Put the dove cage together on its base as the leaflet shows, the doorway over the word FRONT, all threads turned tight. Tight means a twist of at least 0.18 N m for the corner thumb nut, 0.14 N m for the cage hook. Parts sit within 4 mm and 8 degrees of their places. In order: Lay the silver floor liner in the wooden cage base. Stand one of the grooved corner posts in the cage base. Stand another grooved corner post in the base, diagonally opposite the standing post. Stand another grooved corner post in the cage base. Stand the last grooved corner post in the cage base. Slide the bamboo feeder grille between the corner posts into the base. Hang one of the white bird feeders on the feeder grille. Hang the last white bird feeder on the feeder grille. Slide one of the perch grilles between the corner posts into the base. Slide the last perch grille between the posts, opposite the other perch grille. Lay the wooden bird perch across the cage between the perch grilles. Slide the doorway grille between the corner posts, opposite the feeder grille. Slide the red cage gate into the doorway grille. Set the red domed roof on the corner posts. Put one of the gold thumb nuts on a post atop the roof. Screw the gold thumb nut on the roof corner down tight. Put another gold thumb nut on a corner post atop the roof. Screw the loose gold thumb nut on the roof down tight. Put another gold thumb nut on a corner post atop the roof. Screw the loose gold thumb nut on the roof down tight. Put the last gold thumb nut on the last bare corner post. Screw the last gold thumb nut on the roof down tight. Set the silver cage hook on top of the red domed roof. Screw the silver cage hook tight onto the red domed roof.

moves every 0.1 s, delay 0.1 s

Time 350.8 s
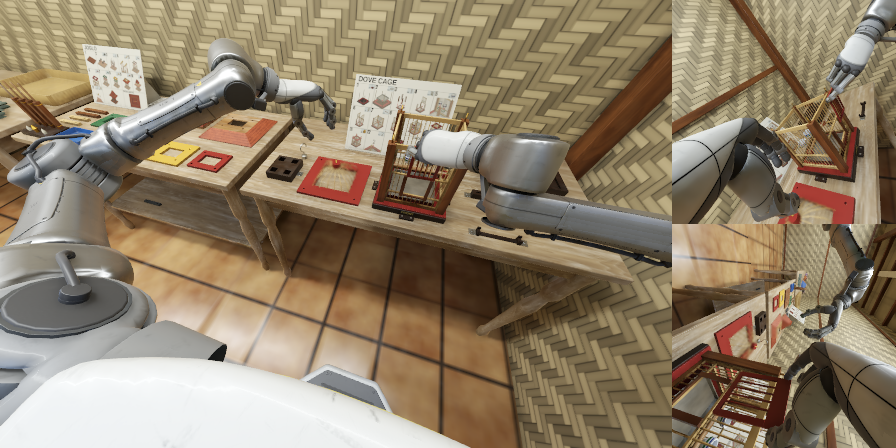C550 R558579367525549583405495532047t512509634i516596636m507548567r489546560e640557267 L489575388530594516416534457044t514480634i525420636m506419635r489418631e383563323

R506506515t501515499
R506505516t501515499
R505504514t501515499
R503501507t501515499
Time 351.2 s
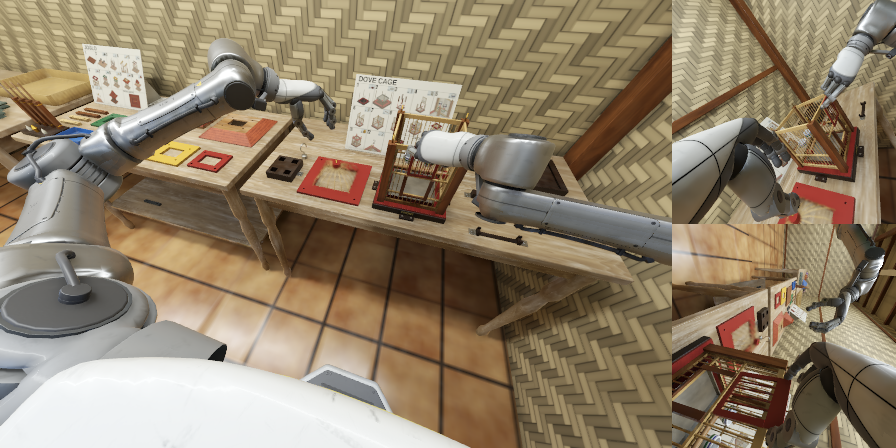C550 R560582373525549583405495532047t512509634i516596636m507548567r489546560e639559269 L489575388530594516416534457044t514480634i525420636m506419635r489418631e384563323

R501499501t501515499
Rt501515499
Rt501515499
Rt501515499
Rt501515499
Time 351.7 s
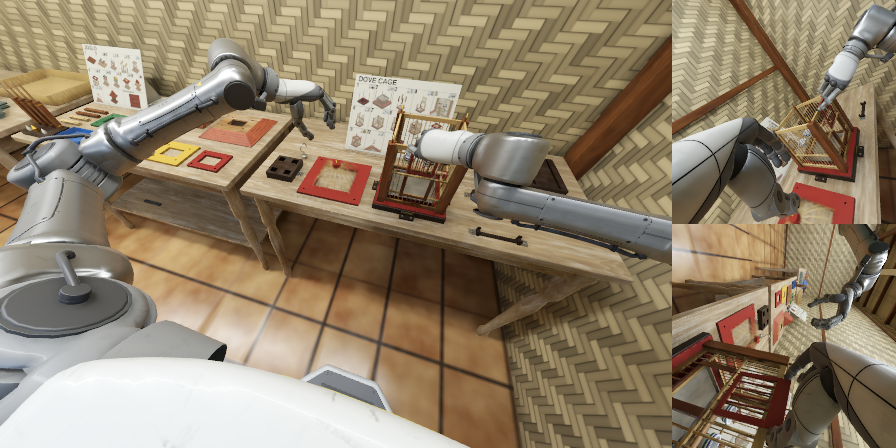C550 R561583376525549583405495532047t512509634i516596636m507548567r489546560e638559269 L489575388530594516416534457044t514480634i525420636m506419635r489418631e384563323

Rt501515499
Rt501515499
Rt501515499
Rt501515499
Rt501515499
Rt501515499
Rt501515499
Rt501515499
Rt501515499 L501499498
R501500499t501515499 L502499498
Rt501515499
R501499498t501515499
Rt501515499
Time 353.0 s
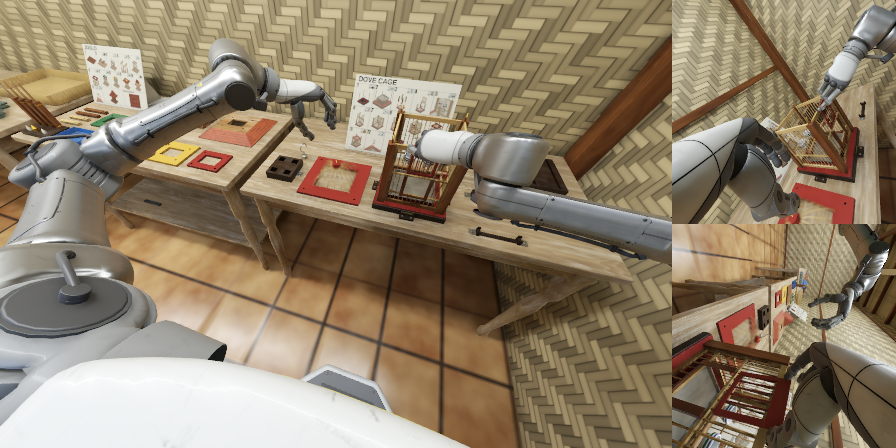C550 R561583376525549583405495532047t512509634i516596636m507548567r489546560e638560269 L490575388530594516416534457044t514480634i525420636m506419635r489418631e384563323

Rt501515499
R501500500t501515499
R503503503499499500500t501515499
R503503503t501515499
R502501501499500501500t501515499
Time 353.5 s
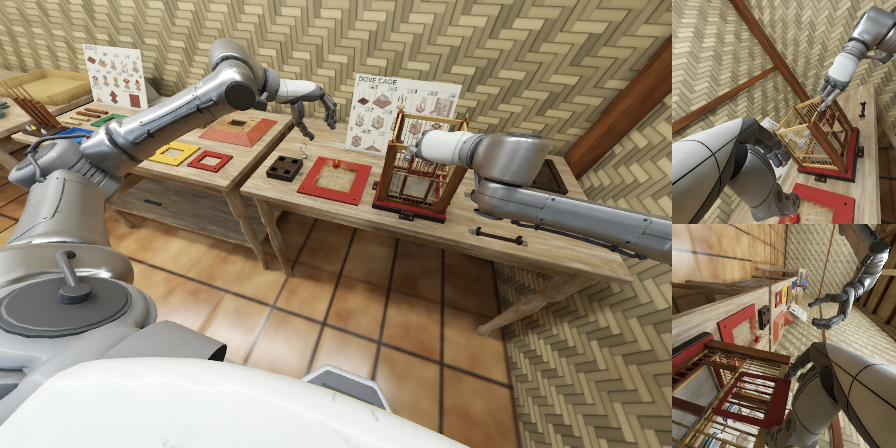C550 R561584376525550583405495531047t512509634i516596636m507548567r489546560e638559269 L490575388530594516416534457044t514480634i525420636m506419635r489418631e384563323

Rt501515499
R500499498500500500500t501515499
Rt501515499
Rt501515499
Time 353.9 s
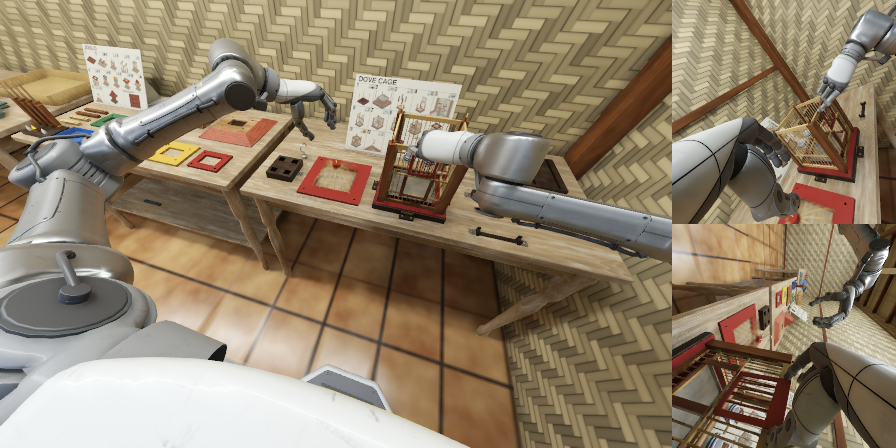C550 R562584377524551583405495531047t512509634i516596636m507548567r489546560e638559269 L490575388530594516416534457044t514480634i525420636m506419635r489418631e384563323

Rt501515499
Rt501515499
Rt501515499
Rt501515499
Rt501515499
Rt501515499
Rt501515499
Rt501515499
R500501499499501500500t501515499
R500502499t501515499
R500503499t501515499
R501504499t501515499
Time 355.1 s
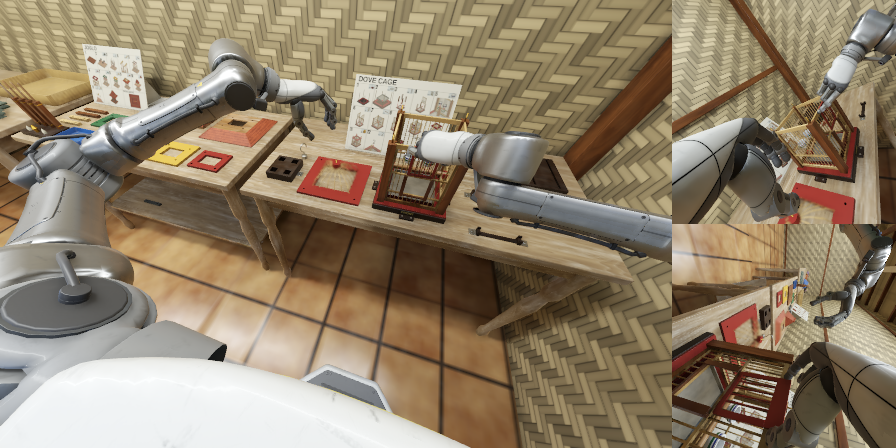C550 R562585377525551582405495532047t512509634i516596636m507548567r489546560e638559270 L490575388530594516416534457044t514480634i525420636m506419635r489418631e384563323

R501505499t501515499
R500504499t501515499
R500501499t501515499
Rt501515499
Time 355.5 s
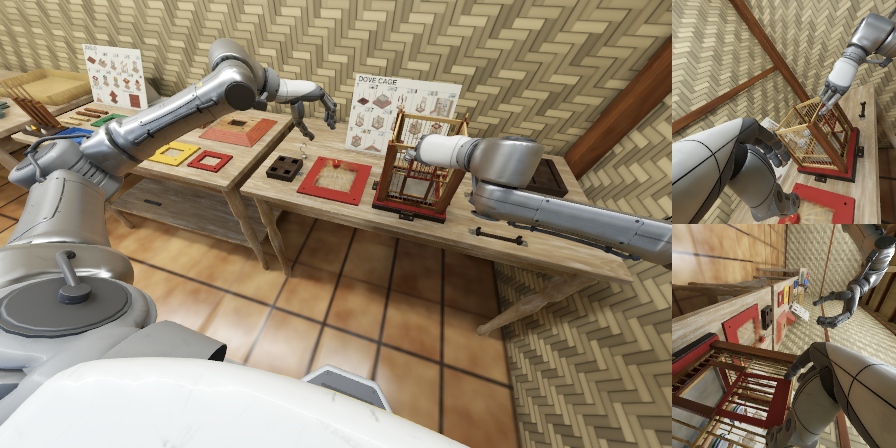C550 R562587377525551582405495532047t512509634i516596636m507548567r489546560e638561270 L490575388530594516416534457044t514480634i525420636m506419635r489418631e384563323

Rt501515499
Rt501515499
Rt501515499
Rt501515499
R501502499499501500500t501515499
R501508500498502501500t501515499
R501514501496502502500t501515499
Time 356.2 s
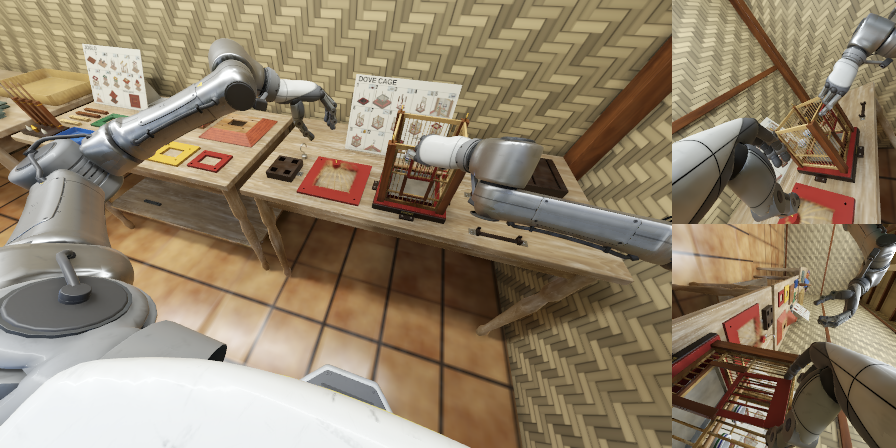C550 R562588377526552581406495533047t512509634i516596636m507548567r489546560e637561270 L490575388530594516416534457044t514480634i525420636m506419635r489418631e384563323

R502517503494501502500t501515499
R501518503495501502500t501515499
R501519501496500502500t501515499
R501518500t501515499
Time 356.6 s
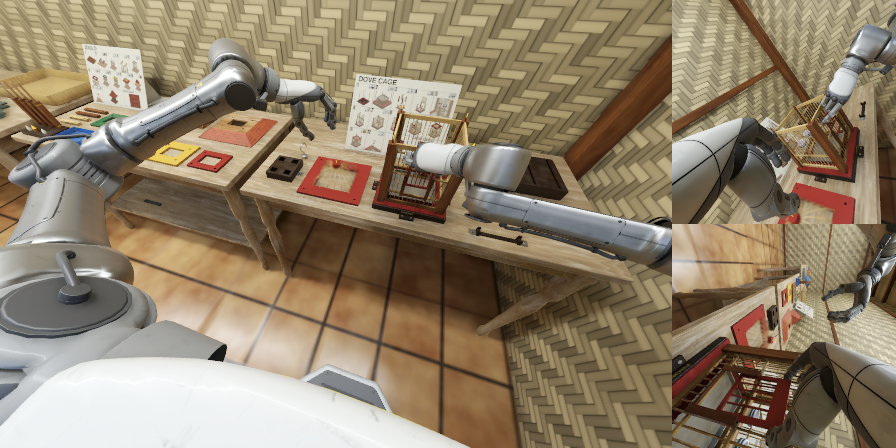C550 R562596378525559577406495535047t512509634i517596636m507548567r489546560e636563271 L490575388530594516416534457044t514480634i525420636m506419635r489418631e384563323

R501514500499500500500t501515499
R501511499t501515499
R501508499t501515499 L500499499
R501505499t501515499
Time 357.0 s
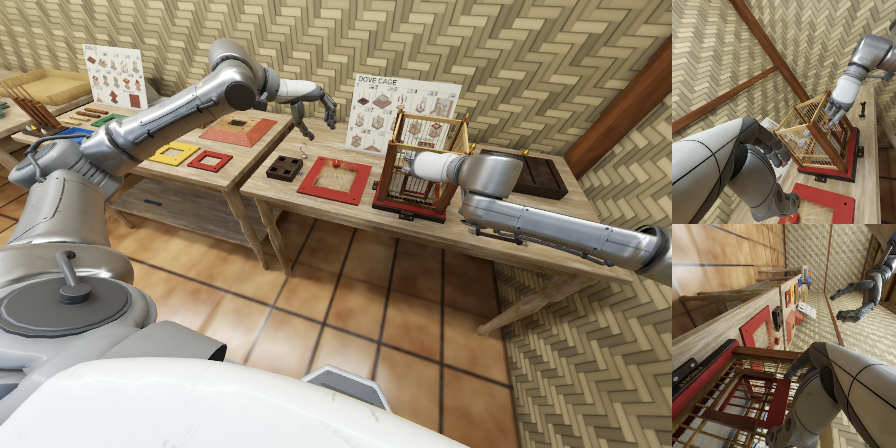C550 R563603379525560576406495535047t512509634i517596636m507548567r489546560e636567271 L490575388530594516416534457044t514480634i525420636m506419635r489418631e384563323

R500502499t501515499
Rt501515499e499498502
Rt501515499
Rt501515499
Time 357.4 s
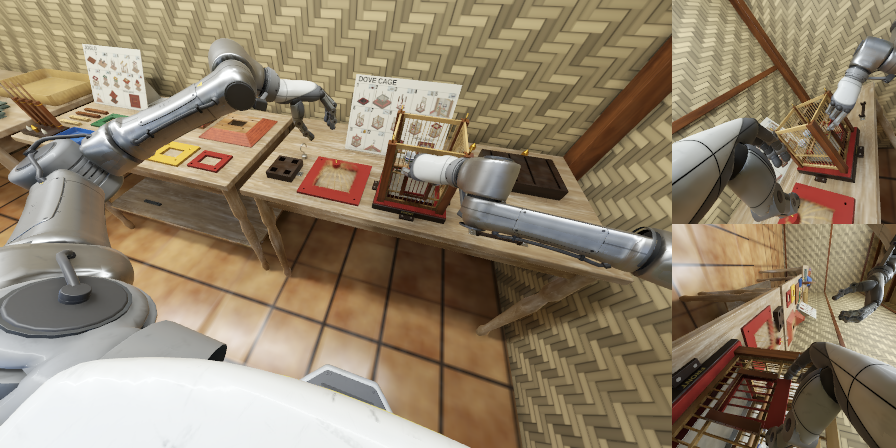C550 R562604379525560576406495535047t512509634i517596636m507548567r489546560e635568271 L490575388530594516416534457044t514480634i525420636m506419635r489418631e384563323

Rt501515499
Rt500508500i500493500
Rt500499500i500499500
Ri500501500
hold
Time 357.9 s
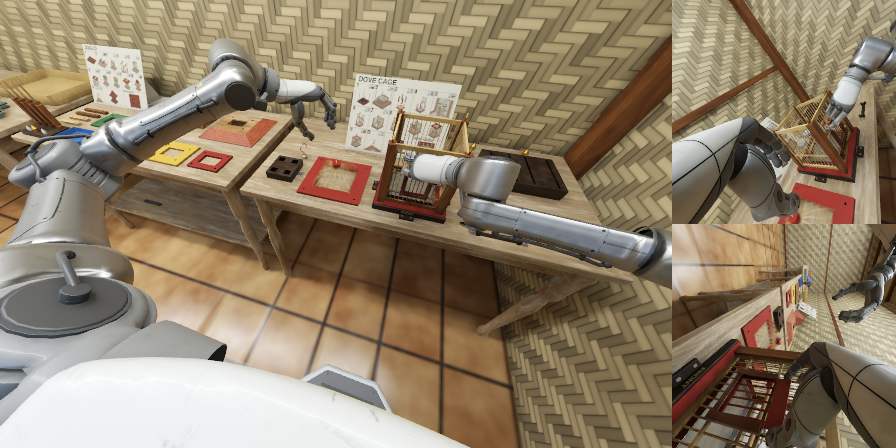C550 R562604379525560576406495535048t512508634i517596635m507548567r489546560e635567271 L490575388530594516416534457044t514480634i525420636m506419635r489418631e384563323

Rt500499500i500501500
Ri500501500
Rt499495500i500505500m500500501
Rt499493500i500507500m500499506r500498505
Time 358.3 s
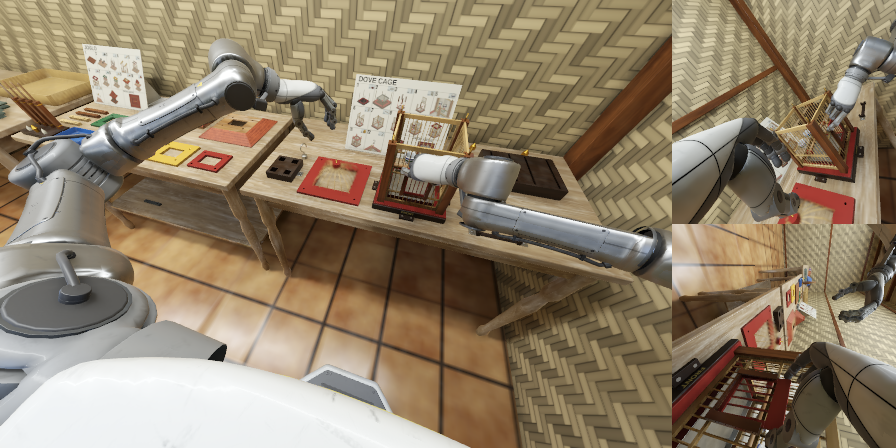C550 R562604379525560576406495535051t511506634i517598635m507548567r489546560e635567271 L490575388530594516416534457044t514480634i525420636m506419635r489418631e384563323

Rm500498508r500499506
Rm500498508r500499507
Rt499495499i499504499m500500506r500499506
Rt499494499m499501504r500499505
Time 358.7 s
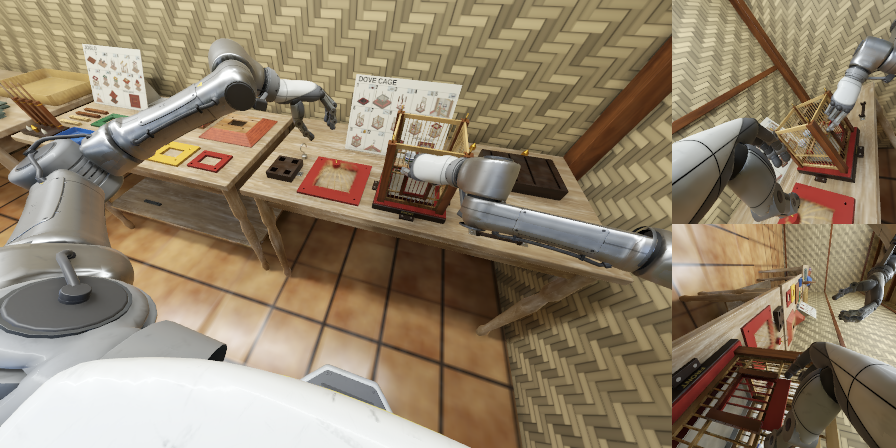C550 R562604379525560576406495535054t511504634i517601636m507546575r489545566e635567271 L490575388530594516416534457044t514480634i525420636m506419635r489418631e384563323

R501500499t499493499i499505499m499501503
Rt499493499i500506499
Rt499492499m500500501
Rt499491499i500507499
Ri500507498
Rt498490499i500508498
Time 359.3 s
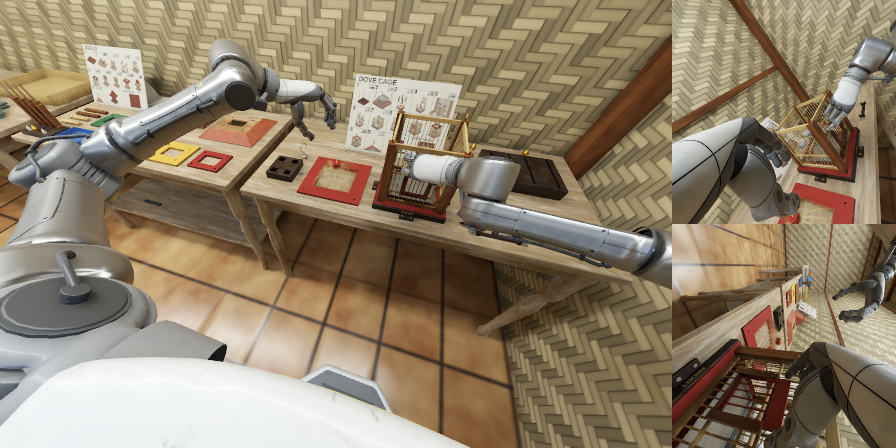C550 R563604379525560576406495535055t511503634i516601636m506547580r489544571e635568271 L490575388530594516416534457044t514480634i525420636m506419635r489418631e384563323

Rt498489498i500509498
Ri500510498
R500499497t500498499i500500499
R498499493t500503499i500495499
R497499490t501507500i500491500
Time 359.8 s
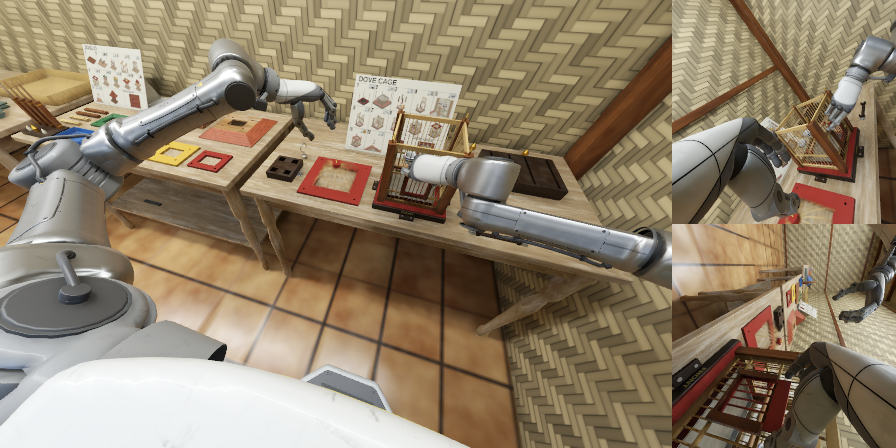C550 R562604378525560576406495535056t511501634i516601635m506547580r489544571e635568271 L490575388530594516416534457044t514480634i525420636m506419635r489418631e384563323

R498499491t502511500i500489500
Rt501505500i500494500
R500499498t500504500i500495500
Rt500504500i500497500
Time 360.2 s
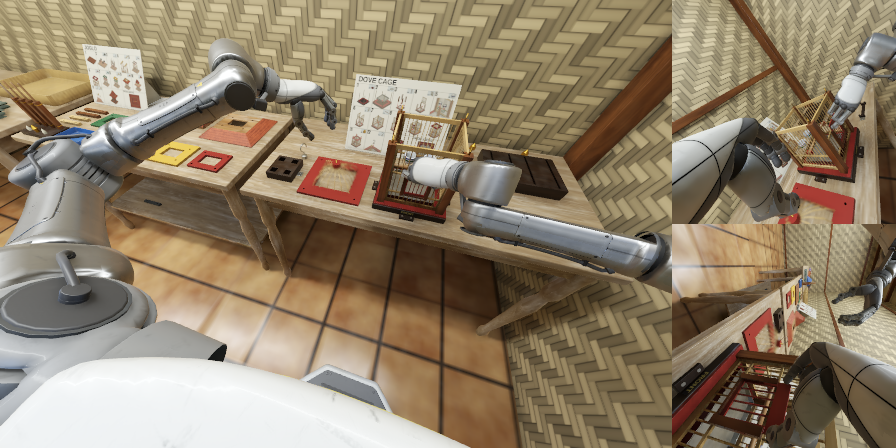C550 R562604375525560576406495535041t512511634i516590635m506547580r489544571e636568270 L490575388530594516416534457044t514480634i525420636m506419635r489418631e384563323

hold
Rt500499500
R500499499t500510499i501488499m500500498r500500499
R500499500t500499500i500499500m501500500r500499500
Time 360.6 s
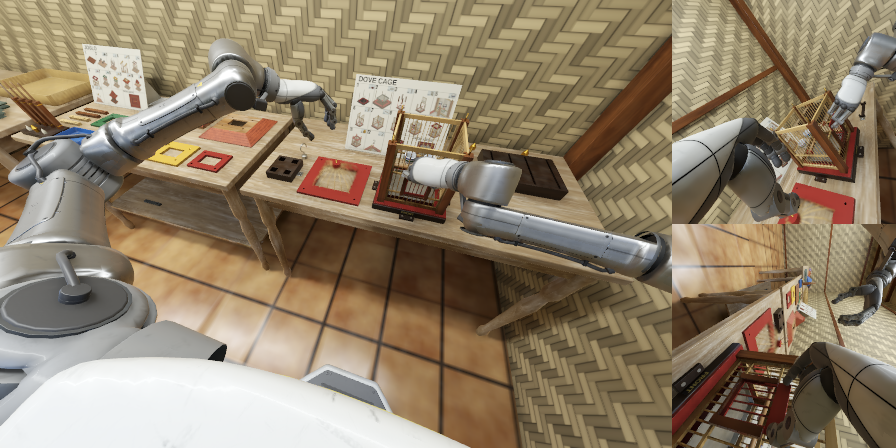C550 R562604375525560576406495535037t512513634i516586635m506547580r489544571e636568270 L490575388530594516416534457044t514480634i525420636m506419635r489418631e384563323

R501499502t500499500i500501500m500500501
R502499503t500497500i500506500m500500501r500500501
R502499502i500503500
R501499501
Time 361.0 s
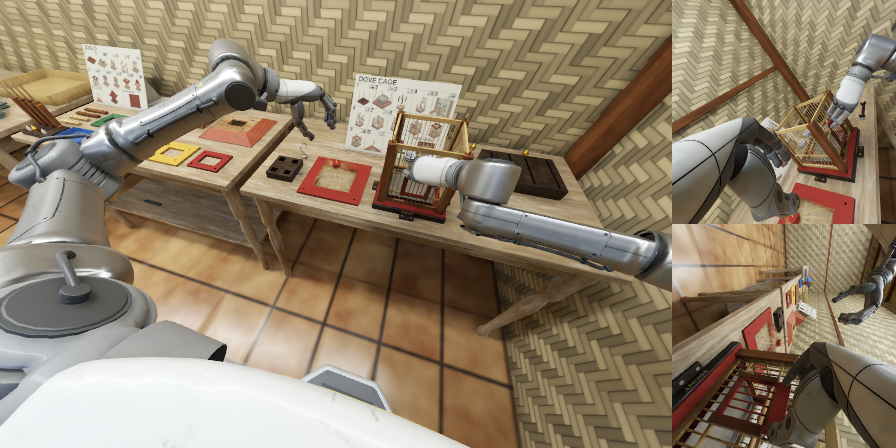C550 R562604377525560576406495535035t513515634i517585635m507547580r489543571e636568270 L490575388530594516416534457044t514480634i525420636m506419635r489418631e384563323

R501499501
R500498498
R498494493i499502501
R496491487
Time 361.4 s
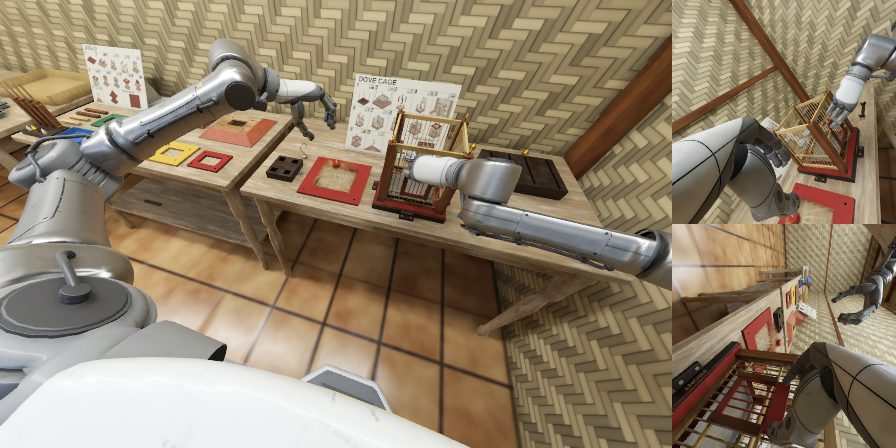C550 R562603376525560576406495535035t513515634i516586635m507547580r489544572e636568270 L490575388530594516416534457044t514480634i525420636m506419635r489418631e384563323

R495488482
R495488481
R496490485
R498494491
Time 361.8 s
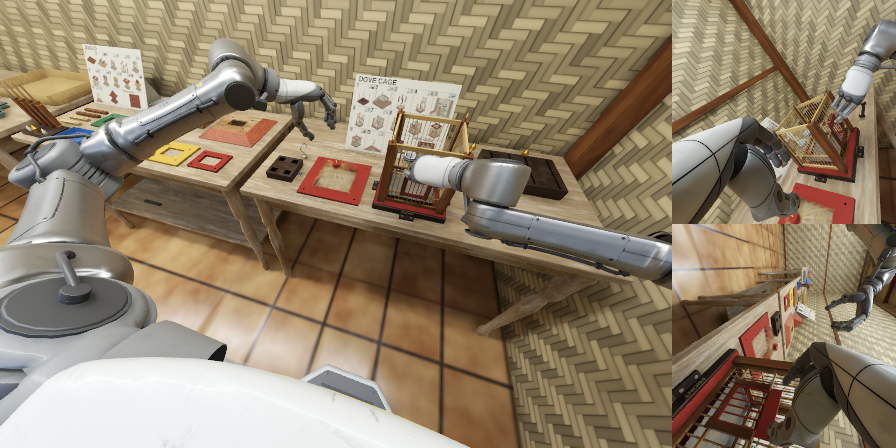C550 R560599370525560576406495535036t513515634i516587636m507547580r489544572e638566268 L490575388530594516416534457044t514480634i525420636m506419635r489418631e384563323

R499497496
hold
hold
hold
R501487499
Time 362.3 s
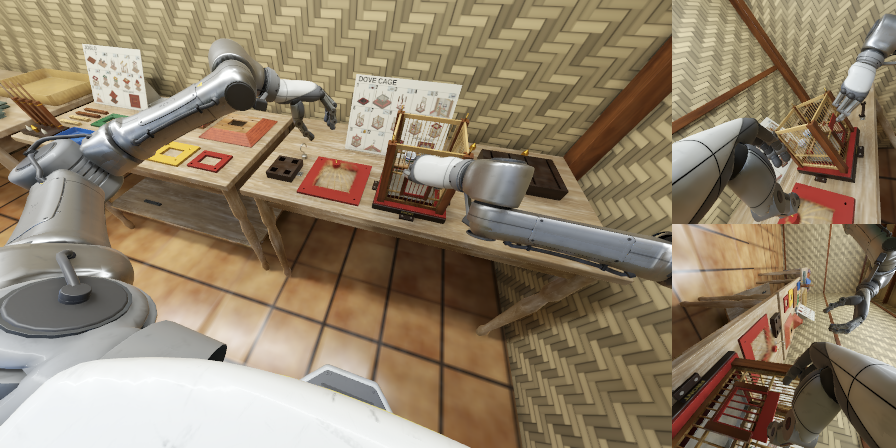C550 R559598368525560576406495535036t513515634i516587636m507547580r489544572e638565267 L490575388530594516416534457044t514480634i525420636m506419635r489418631e384563323

R501474499
R500462499
R500454498
R500449498
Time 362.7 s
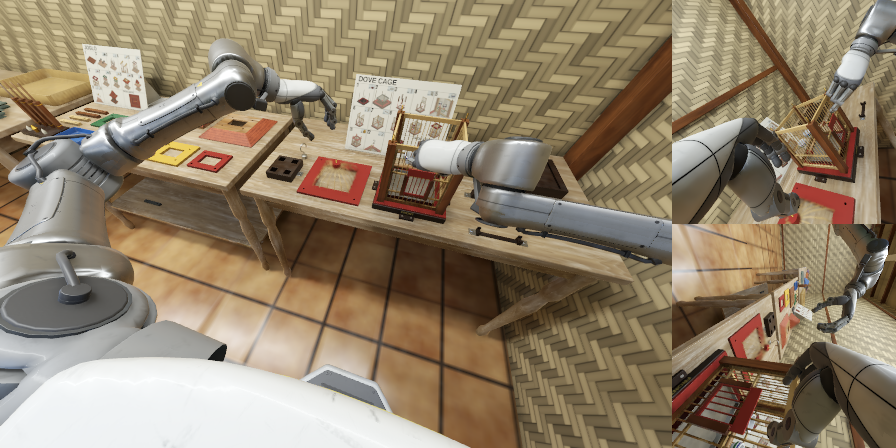C550 R559586368525560576406495535036t513515634i516587636m507547580r489544572e639557268 L490575388530594516416534457044t514480634i525420636m506419635r489418631e384563323

R500451499e499458501
R500462499e497466501
R500473499
R501486499
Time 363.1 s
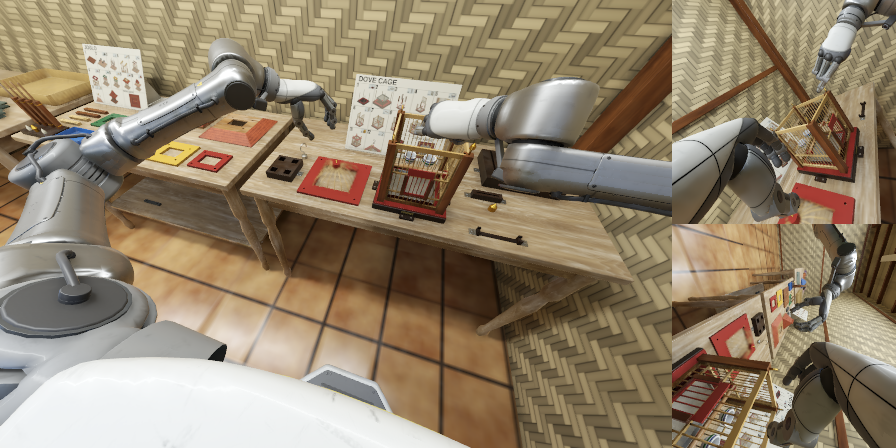C550 R559567368525560576406495535036t513515634i516587636m507547580r489544572e639540268 L490574388530594516416534457044t514480634i525420636m506419635r489418631e384563323

R501495499
hold
hold
hold
R500499498 B504498502
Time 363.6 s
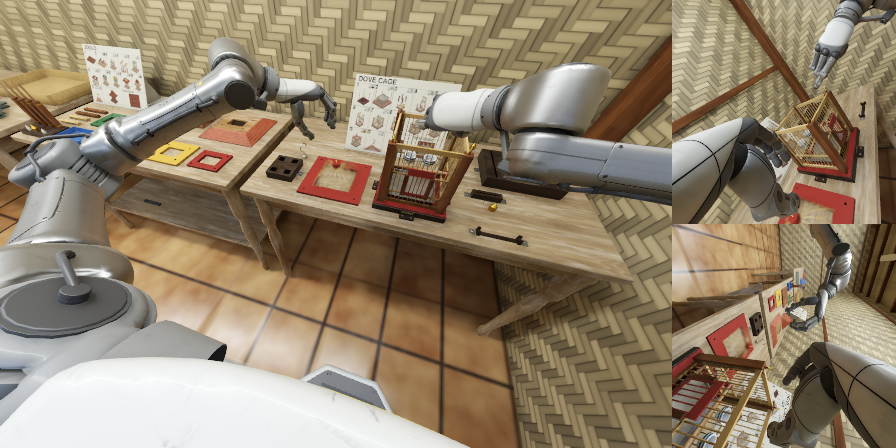C550 R559565368525560576406495535036t513515634i516587636m507547580r489544572e639537268 L490574388530594516416534457044t514480634i525420636m506419635r489418631e384563323

B511495505
B518492508
B525489512
B532487515
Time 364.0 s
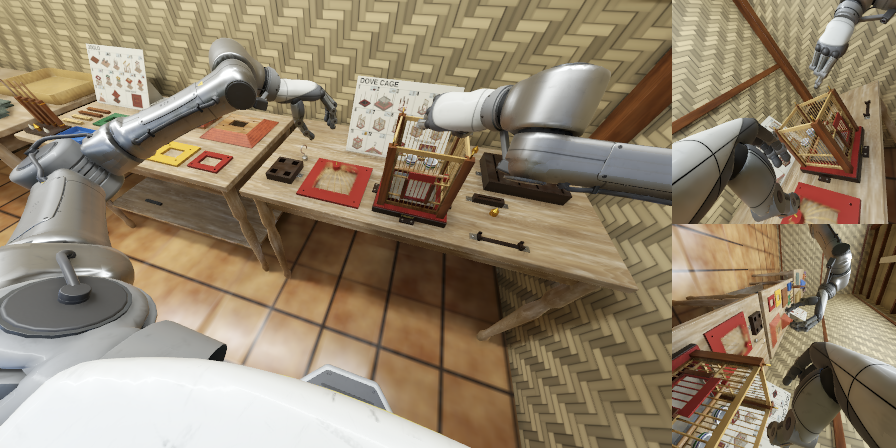C550 R559565369525560576406495535036t513515634i516587636m507547580r489544572e639538267 L490574388530594516417534457044t514480634i525420636m506419635r489418631e384563323

B538484517
B543482520
B548480522
B551478523
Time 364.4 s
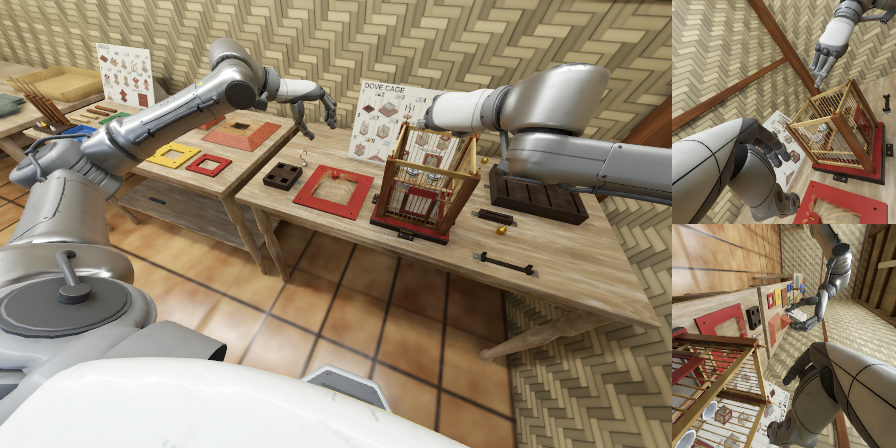C550 R559565369525560576406495535036t513515634i516587636m507547580r489544572e638538265 L490574388530594516416534457044t514480634i525420636m506419635r489418631e383563322

B553477524
B554478525
B555478525
B554478525
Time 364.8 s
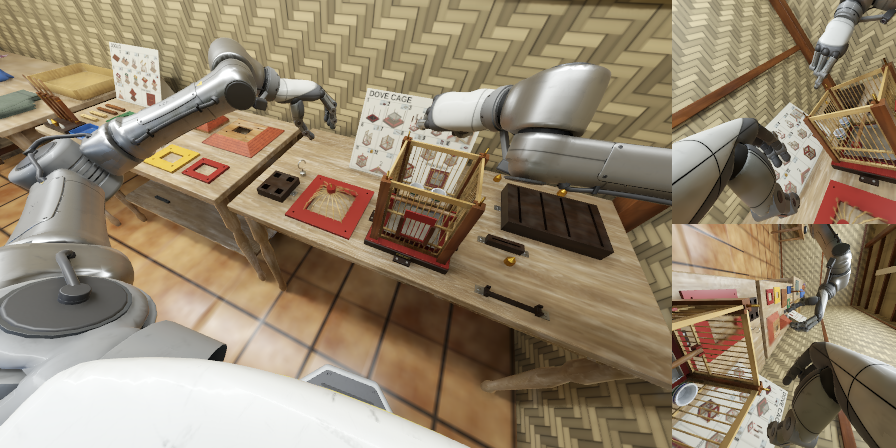C550 R559565368525560576406495535036t513515634i516587636m507547580r489544572e637538264 L490574388530594516416534457044t514480634i525420636m506419635r489418631e382563322

B552478524
B548479522
B544481520
B539483518
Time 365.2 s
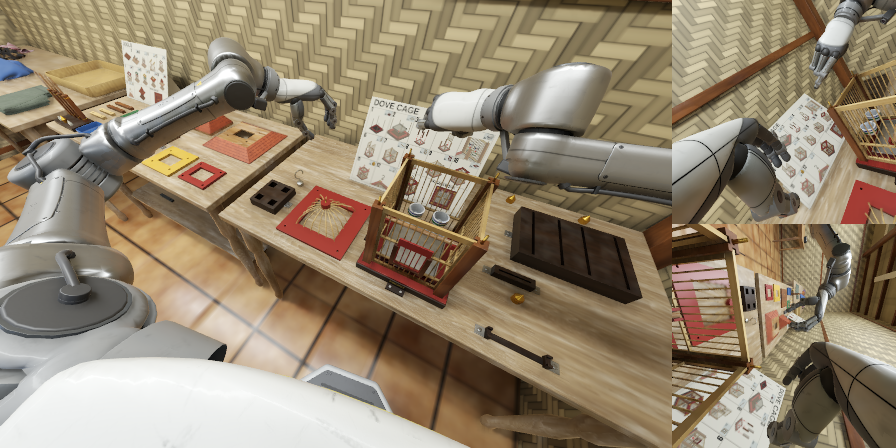C550 R559565368525560576406495535036t513515634i516587636m507547580r489544572e637537264 L490574387530594516416534457044t514480634i525420636m506419635r489418631e382563321

B534486515
B527489513
B520492509
B513494506
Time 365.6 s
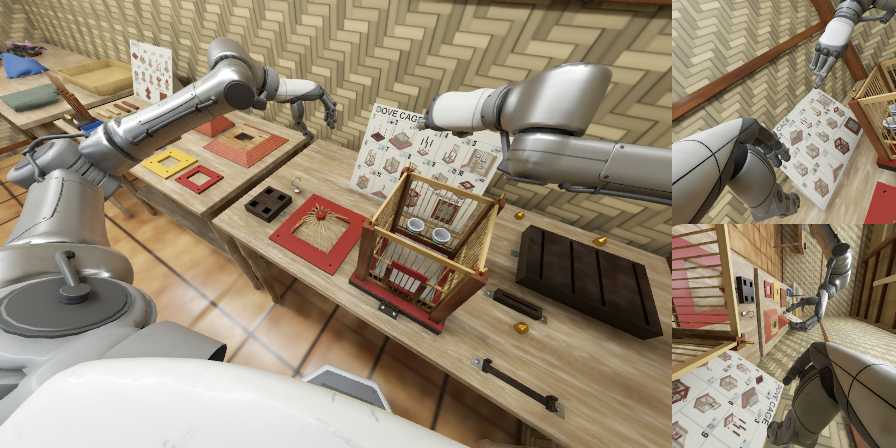C550 R559565368525561576406495535036t513515634i516587636m507547580r489544572e638537266 L490574387530594516416534457044t514480634i525420636m506419635r489418631e383563321

hold
hold
hold
hold
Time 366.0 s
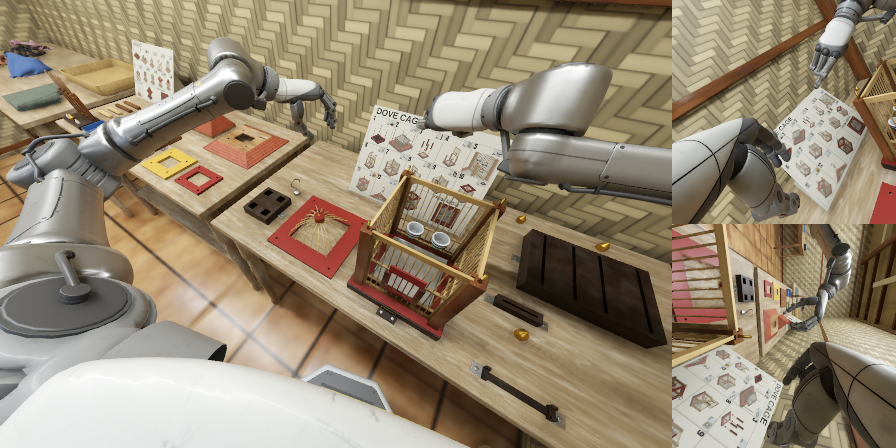C550 R559565368525560576406495535036t513515634i516587636m507547580r489544572e639537268 L490574387530594516416534457044t514480634i525420636m506419635r489418631e383563323

hold
hold
hold
hold
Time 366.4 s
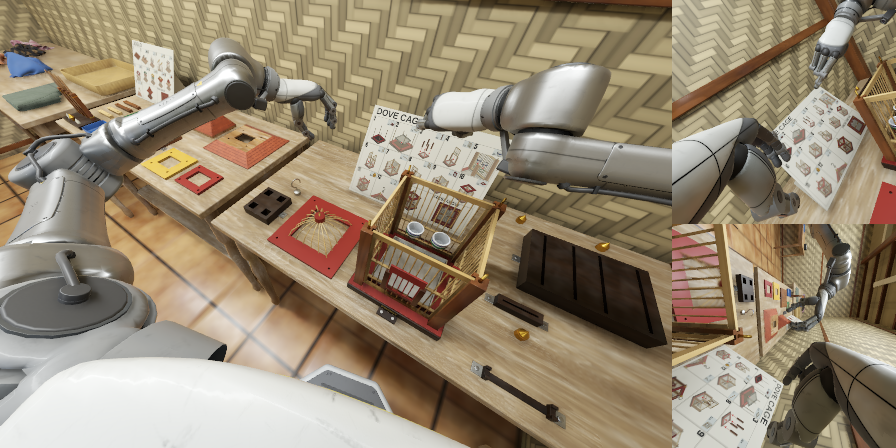C550 R559565368525560576406495535036t513515634i516587636m507547580r489544572e639537268 L490574388530594516416534457044t514480634i525420636m506419635r489418631e384563323

hold
hold
R509499493498500502500 L500503496500506501500
R519499485496500504500 L500507492500514503500
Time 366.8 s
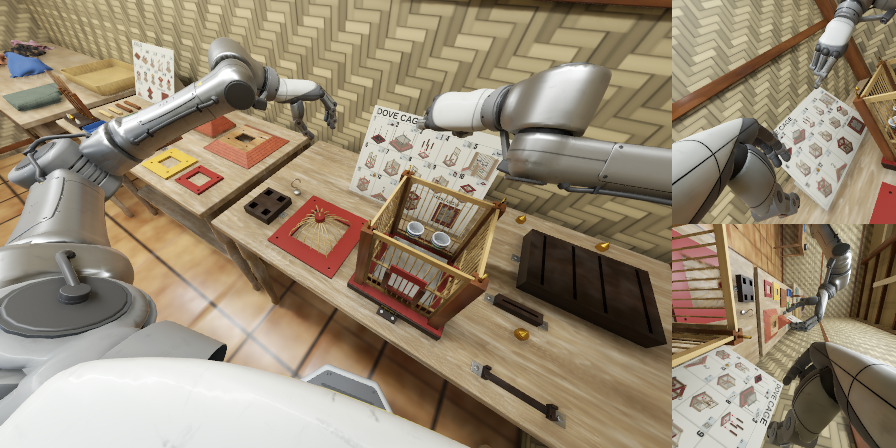C550 R559565368525561575406495535036t513515634i516587636m507547580r489544572e639537268 L490575387530594515416534458044t514480634i525420636m506419635r489418631e384563323

R530498477494499505500 L500511488500521505500
R538498472493499506500 L501513485500526505500
R542498470492499508500 L501515483500529505500
R543499469491499508500 L500516483500530506500
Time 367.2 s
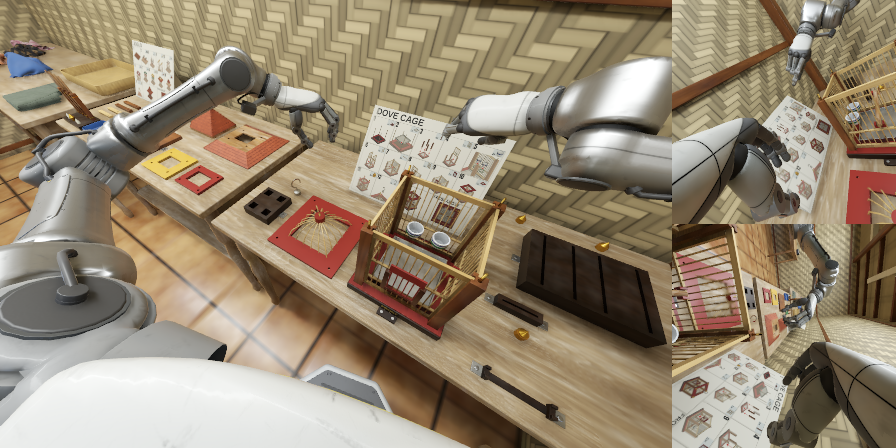C550 R573565358519569570407491534036t513515634i516587636m507547580r489544572e646532254 L489580382528596506405528488044t514480634i525420636m506419635r489418631e386563325

R543498469490500508500 L500516484499531507500
R543498468490500508500 L500516484499531507500
R544499468490500508500 L500517483500531506500
R543499468490499508500 L500517482502531506500
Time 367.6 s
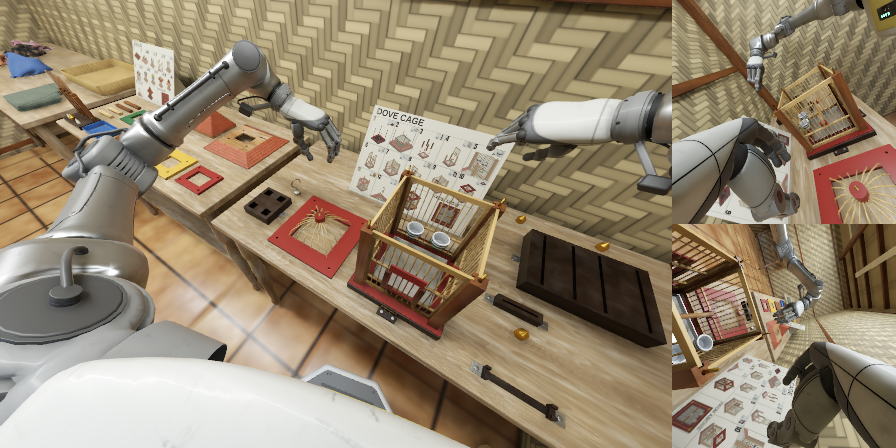C550 R591565344509579560408484536036t513515634i516587636m507547580r489544572e650522231 L489588375519598495408520532044t514480634i525420636m506419635r489418631e395566331

R542498468490499507500 L500517482503531506500
R542498468490499507500 L500517483504531505500
R543498469490499508500 L499518482504531505500
R543498469490499508500 L499518482505530505500e522501510
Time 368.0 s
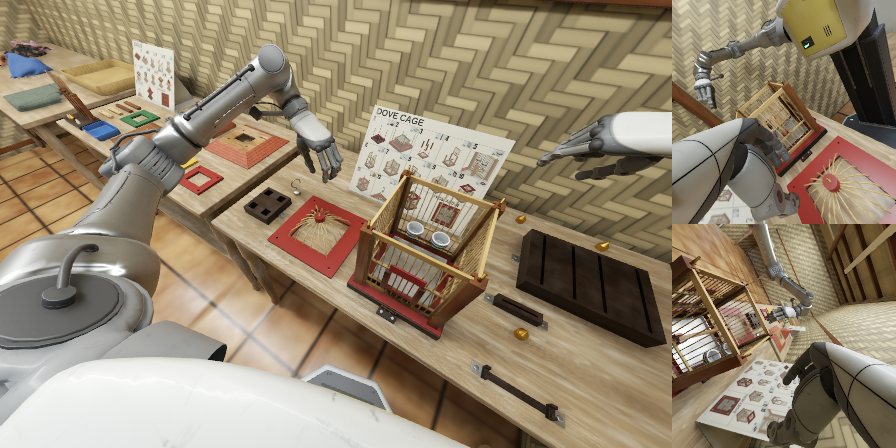C550 R609565331499587550410478537036t513515634i516587636m507547580r489544572e651521215 L488596368510599494431511572044t514480634i525420636m506419635r489418631e404569336

R542498469490499508500 L499518482505531505500e517488510
R542499469490499508500 L499517482504530504500e514480510
R543500469490499508500 L499521486503524504500e512483508
R543499469490499508500 L499526490503516503500e510495505
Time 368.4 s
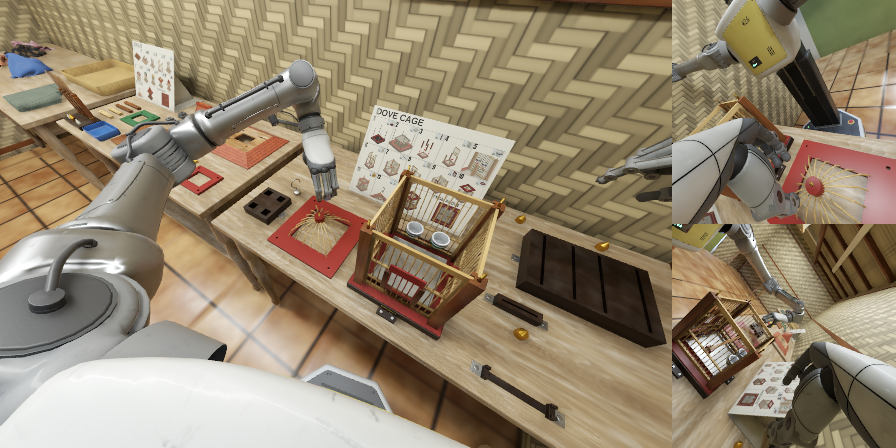C550 R628565317488592538412472539036t513515634i516587636m507547580r489544572e650521205 L488605361502600498469502595044t514480634i525420636m506419635r489418631e411565340

R542499469490499507500 L499526495502508501500e505505501
R541500470490499507500 L498522497500503500500
R540500471490499507500 L498512499
R537500473491499507500
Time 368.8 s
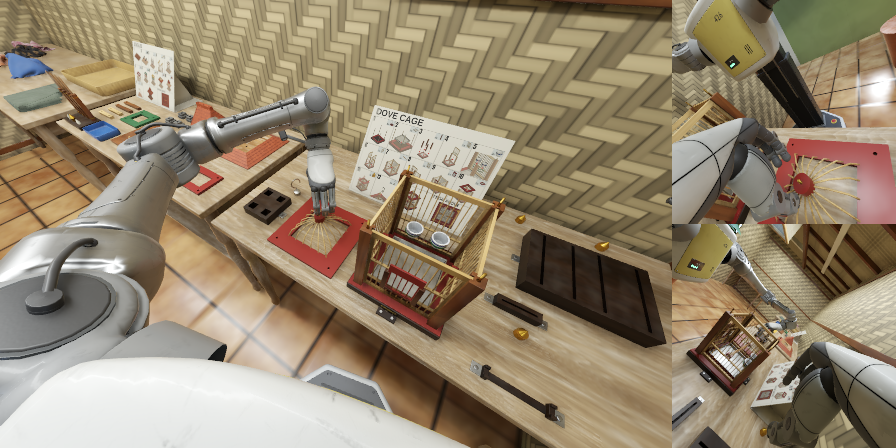C550 R646565303477594525415468542036t513515634i516587636m507547580r489544572e650522203 L488615359500600500480500598044t514480634i525420636m506419635r489418631e413566340

R528500478493499505500
R519500485495499503500 L499499499
R509499492e502501510
R501499497498499500500e500498507
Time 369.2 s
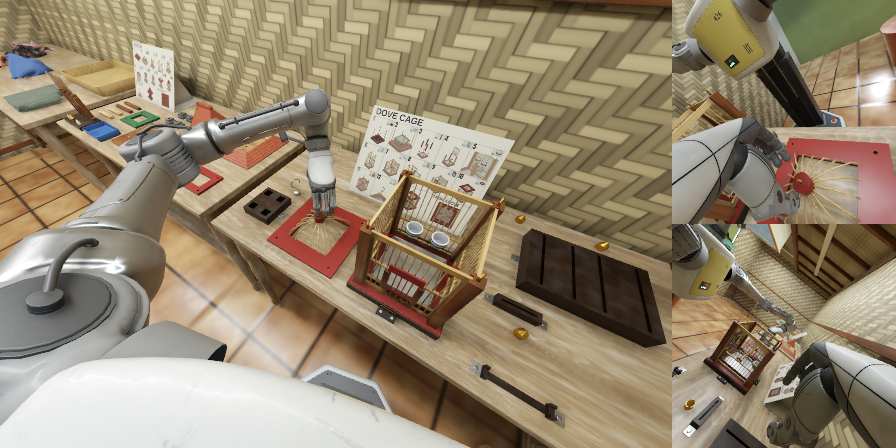C550 R657566295470594518417465544036t513515634i516587636m507547580r489544572e650523205 L488615359500600500480500598044t514480634i525420636m506419635r489418631e412566340

hold
hold
hold
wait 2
R498499500 L498500500
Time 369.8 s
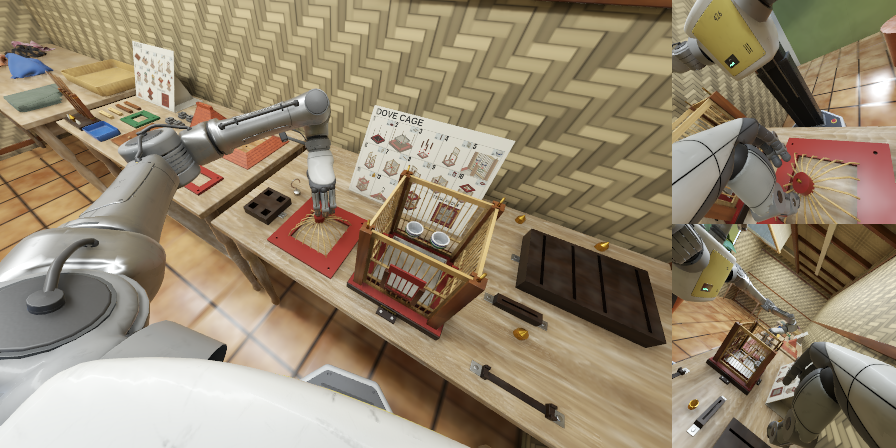C550 R657566295470594516417466544036t513515634i516587636m507547580r489544572e650523206 L488615359500600500480500598044t514480634i525420636m506419635r489418631e413566340

R497499500 L497500500
hold
hold
hold
L498507500
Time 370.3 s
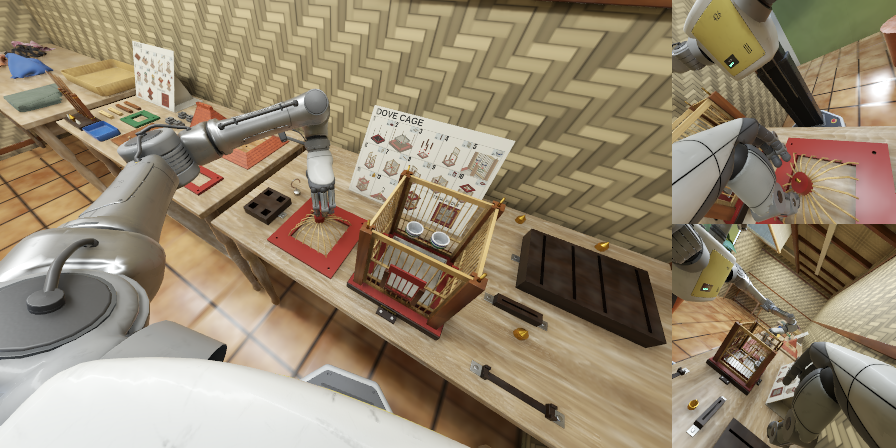C550 R657566295470594516417466544036t513515634i516587636m507547580r489544572e650523206 L487616359500600500480500598044t514480634i525420636m506419635r489418631e412566340

L498515500
L498519499
L498519499
L498516499
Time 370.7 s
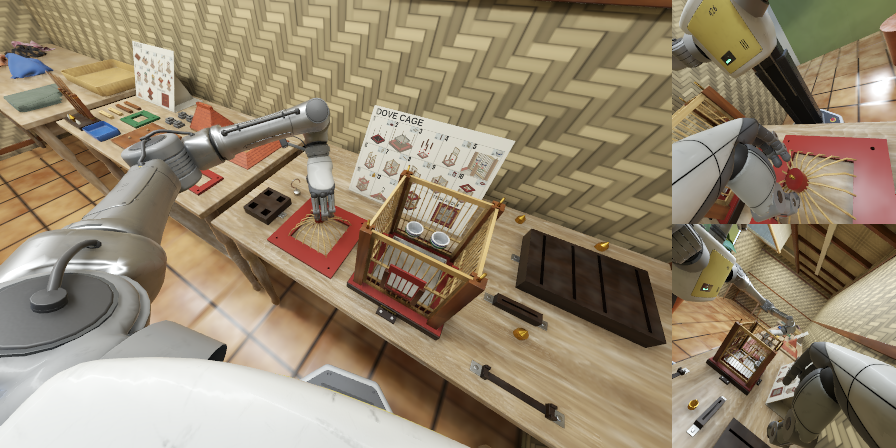C550 R657566295470594516417466544036t513515634i516587636m507547580r489544572e650523206 L487621359500600500480500598044t514480634i525420636m506419635r489418631e413569340

L499512499
L499506499
hold
hold
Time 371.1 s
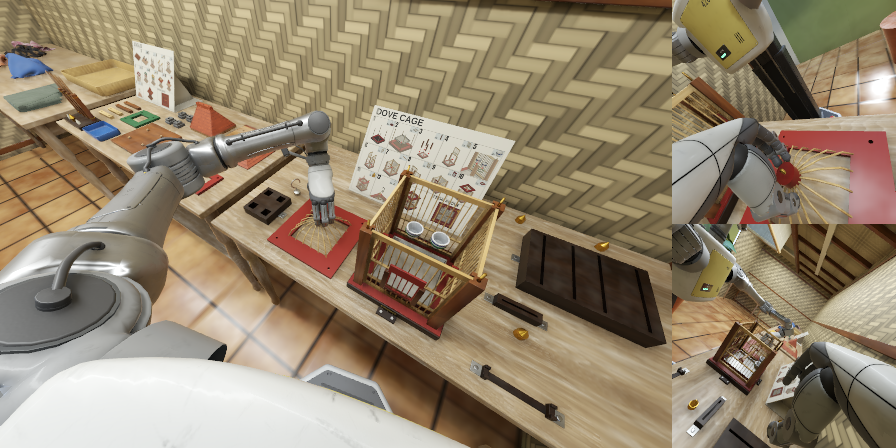C550 R657566295470594516417466544036t513515634i516587636m507547580r489544572e650523206 L487627359500600500480500598044t514480634i525420636m506419635r489418631e413572339

Lt501493500i500507500m500508500
Lt502485501i501506501m500507502
Lt502485501i501506501m500507501
Lt502489500i500507500m500508500
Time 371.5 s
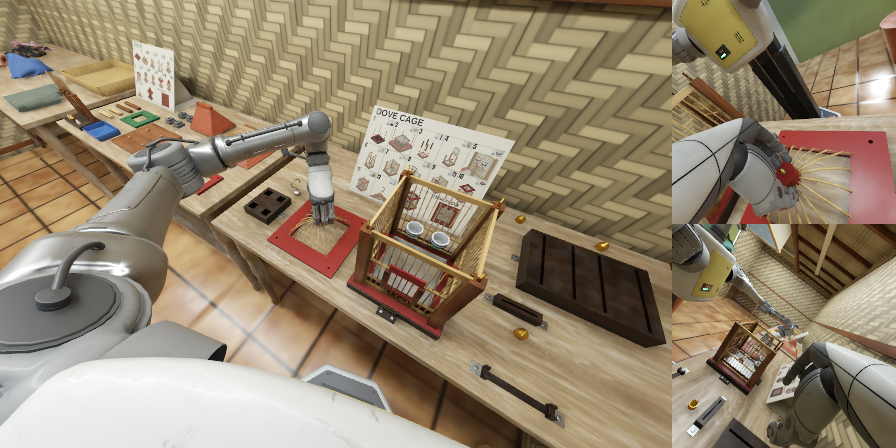C550 R657566295470594516417466544036t513515634i516587636m507547580r489544572e650523206 L487627359500600500480500598029t515470635i526425636m506425637r489418631e413572339

Lt502490499i499509499m500510499
Lt503485496i499510498
Lt504481495i499510498
Lt504479495
Lt504477494i498509498
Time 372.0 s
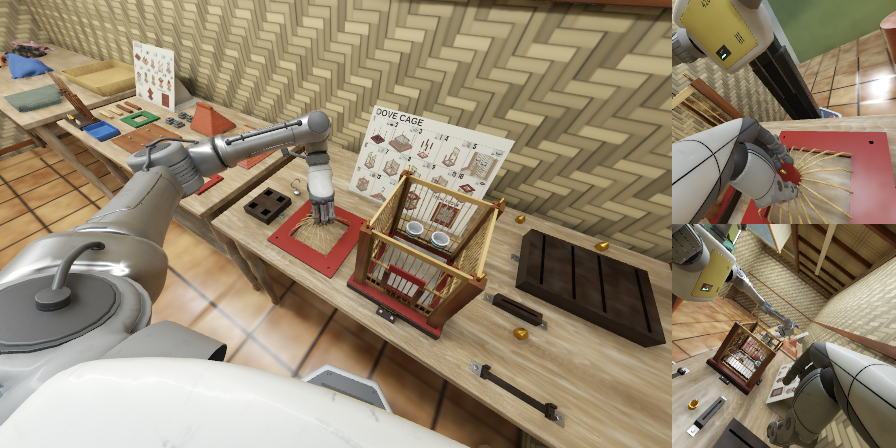C550 R657566295470594516417466544036t513515634i516587636m507547580r489544572e650523206 L487626359500600499480501598024t515468636i526428637m507427638r489418631e413572339

Lt505476493
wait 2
L499490499
L499477499
L499462500
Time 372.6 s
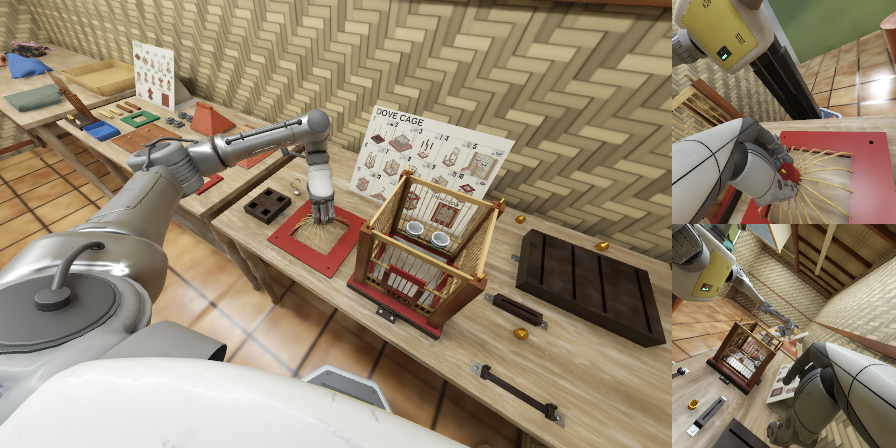C550 R657566295470594516417466544036t513515634i516587636m507547580r489544572e650523206 L487625359500600499480501598023t516466636i526427637m507426639r489418631e413572339

L499452499e500474505
L499447499e502469506
L499446499e501460505
L499446500e501459504
